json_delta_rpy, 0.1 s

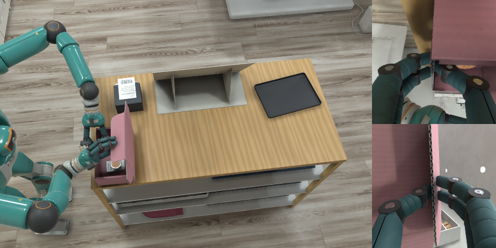R 556 -16 1011, 87 37 33, -35 -1 94, 0, tips 0 -6 144, 12 9 147, -12 10 147. L 459 39 878, 1 -66 -75, 100 2 0, 0, tips 0 7 145, 12 -8 146, -12 -8 146. Base. Camera 789 -582 2203, 3 47 -88, 100 -5 1

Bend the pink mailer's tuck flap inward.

{"right": {"position": {"x": -0.1, "y": 0.1, "z": -0.3}, "rotation": {"roll": -0.1, "pitch": -0.4, "yaw": 0.1}}}
